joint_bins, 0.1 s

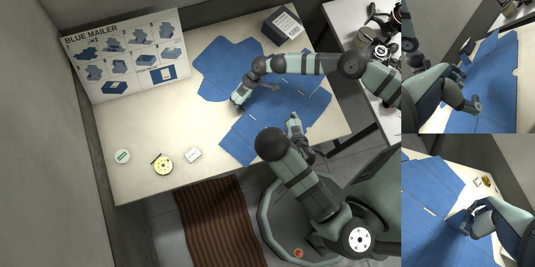R joints 92 -2 41 47 7 -44 -90, 577 37 52, -2 -2 -100, 2 100 -2, 0, tips 15 36 88, 18 48 91, 6 38 53, -8 35 48. L joints 106 -1 26 128 -20 65 -56, 380 -35 63, 25 -20 -95, -73 60 -32, 31, tips 13 -10 91, 13 -69 91, 5 -37 62, -8 -33 56. Torso joints 757. Base. Camera 328 475 1291, 21 -19 -96, -69 -72 -1

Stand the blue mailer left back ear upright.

131 130 129 137 128 134 129 0 128 128 128 128 128 128 128 128 128 128 128 128 128 128 128 128 128 128 128 99 128 128 128 128 128 128 128 128 128 128 128 128 128 128 128 128
